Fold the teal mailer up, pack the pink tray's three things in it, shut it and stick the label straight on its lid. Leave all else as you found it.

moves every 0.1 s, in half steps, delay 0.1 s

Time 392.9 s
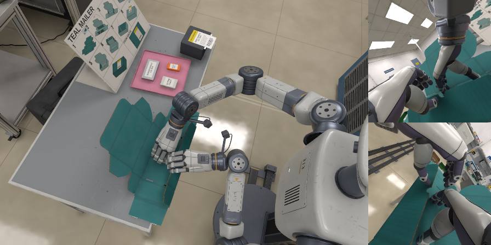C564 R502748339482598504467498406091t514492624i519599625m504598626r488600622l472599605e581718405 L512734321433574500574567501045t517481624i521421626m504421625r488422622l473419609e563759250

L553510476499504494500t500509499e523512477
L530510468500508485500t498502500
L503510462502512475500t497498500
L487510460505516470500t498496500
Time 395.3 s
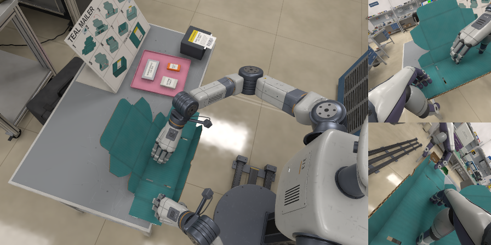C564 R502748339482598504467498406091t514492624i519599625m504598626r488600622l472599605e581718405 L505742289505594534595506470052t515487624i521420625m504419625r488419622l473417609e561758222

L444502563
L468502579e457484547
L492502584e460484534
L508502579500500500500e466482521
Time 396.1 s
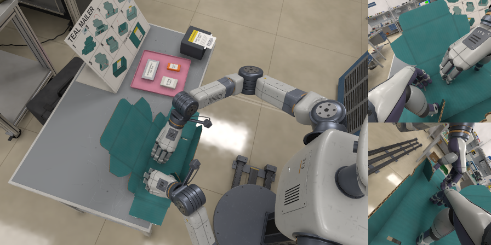C564 R502748339482598504467498406091t514492624i519599625m504598626r488600622l472599605e581718405 L498742309506594534595506469051t515485625i521420625m504419625r488419622l473417609e548752228

L463504422t501501500
L446504434t500501500
L429502450
L415502462t499500499
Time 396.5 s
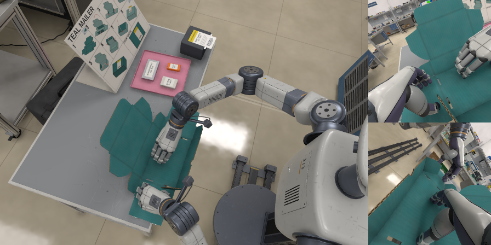C564 R502748339482598504467498406091t513492624i519599625m504598626r488600622l472599605e581718405 L490742295506594534595506469052t516486625i521420625m504419625r488419622l473417609e548750218

L410502471
L415504488
L426502510
L452502531
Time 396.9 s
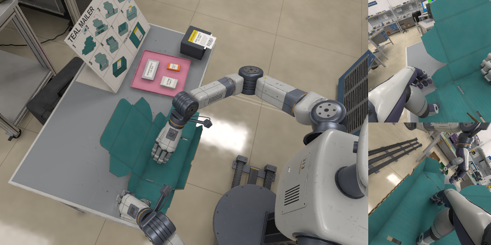C564 R502748339482598504467498406091t513492624i519599625m504598626r488600622l472599605e581718405 L473742290506594534595505469052t515486624i521420625m504419625r488419622l473417609e541746219

L480502539
L507502536
L529504522
L552504504
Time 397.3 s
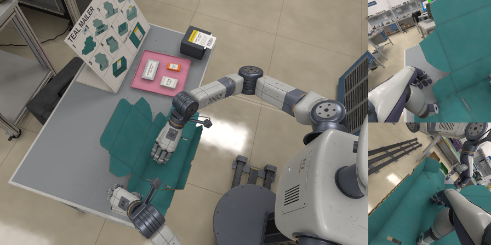C564 R502748339482598504467498406091t513492624i519599625m504598626r488600622l472599605e581718405 L471742297506594534595505469052t515486624i521420625m504419625r488419622l473417609e539745224

L567502493
L575500497
L574502510
L560502529i500502500
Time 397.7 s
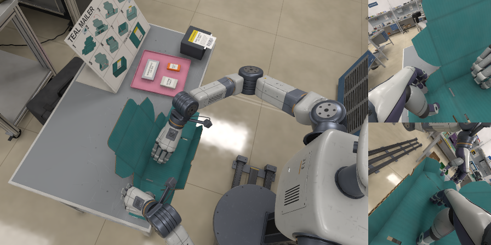C564 R502748339482598504467498406091t513492624i519599625m504598626r488600622l472599605e581718405 L484742296505594534595506470053t515486624i521418625m504419625r488419622l473417609e546750221

L544502547
L532502565i500503500
L525502574
L520502572t500501501
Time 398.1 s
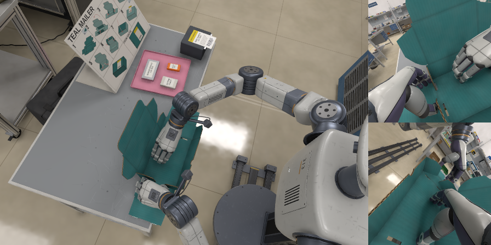C564 R502748339482598504467498406091t513492624i519599625m504598626r488600622l472599605e581718405 L493742304505594534595506470052t515486624i521419625m504419625r488419622l473417609e547751225

L514502555
L507504532
Lt501500500
hold
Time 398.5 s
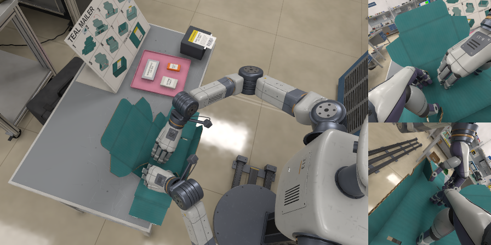C564 R502748339482598504467498406091t513492624i519599625m504598626r488600622l472599605e581718405 L497742315506594534595506469051t514487625i521421625m504419625r488419622l473417609e546752234

Li501499500
Lt501501500
L496502502i500498500
L496502500t501501500
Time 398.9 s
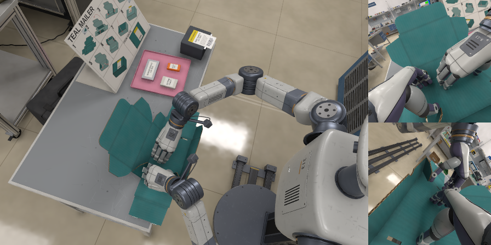C564 R502748339482598504467498406091t513492624i519599625m504598626r488600622l472599605e581718405 L497742315506594534595506469051t515486625i522421625m504419625r488419622l473417609e546752234

Rt502502501i502500501m500502500r500502500l500501499 L490502482
Rt502498500i502504500m500505500r500505500l500503498 L482504458i500498500
Rt502496499m500507500r500506500l500505497 L475504437
R502524504t502495498i502506498m500506499r500505500l501502499 L474502422
